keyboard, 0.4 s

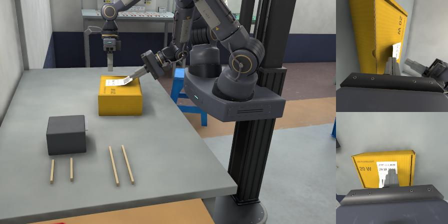R -218 385 1258, 4 98 -21, -15 22 96, 0. L -123 409 1241, -84 53 -13, -53 -85 -8, 0. Base. Camera 523, 2 41 91, 100 -6 0

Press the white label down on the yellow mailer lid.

R> d5 f38 s23 i2 L> f5 s1
